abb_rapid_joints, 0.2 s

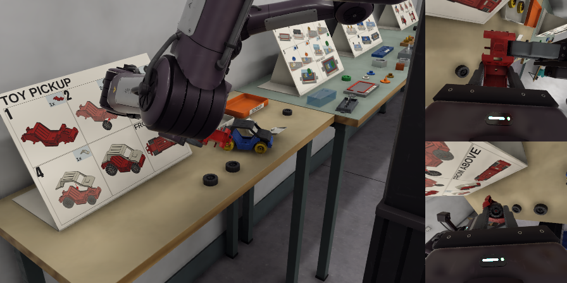R joints 23 30 -43 81 -63 -13 126, 437 -33 135, 0 65 -76, -40 -70 -60, 32. L joints 9 21 -30 80 -63 -15 91, 391 -9 116, 0 -76 -65, 2 -65 76, 49. Torso joints 916. Base. Camera -191 672 536, 56 -70 -45, -78 -62 -2
T_ROB_R: MoveAbsJ [23.5,29.5,-43.0,80.9,-62.9,-12.8,125.9], vmax, fine, tool0;
T_ROB_R: g_MoveTo 31.7;
T_ROB_L: MoveAbsJ [9.4,21.0,-30.5,80.2,-63.2,-15.0,90.9], vmax, fine, tool0;
T_ROB_L: g_MoveTo 49.2;
Set_torso [916.2];
Set_base [0.0,0.0,0.0];

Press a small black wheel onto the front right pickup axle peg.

T_ROB_R: MoveAbsJ [23.1,30.0,-42.8,81.7,-63.1,-12.8,126.3], vmax, fine, tool0;
T_ROB_R: g_MoveTo 15.4;
T_ROB_L: MoveAbsJ [9.2,21.0,-30.4,80.1,-63.0,-13.8,89.6], vmax, fine, tool0;
T_ROB_L: g_MoveTo 32.5;
Set_base [-0.2,0.0,0.0];
